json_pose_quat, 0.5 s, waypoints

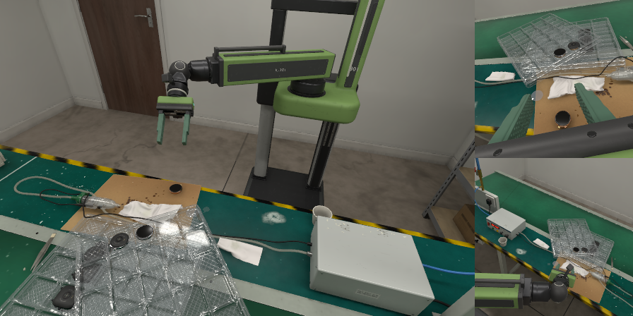R 544 -386 925, 80 21 -56, 26 -97 0, 64. Camera 1139 -44 1346, -79 -18 -59, -25 97 4
{"arm": {"position": [0.544, -0.386, 0.925], "rotation": [0.061, -0.875, -0.114, -0.467], "gripper": 0.064}}

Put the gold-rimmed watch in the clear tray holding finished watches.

{"arm": {"position": [0.550, -0.385, 0.803], "rotation": [0.062, -0.874, -0.114, -0.469]}}
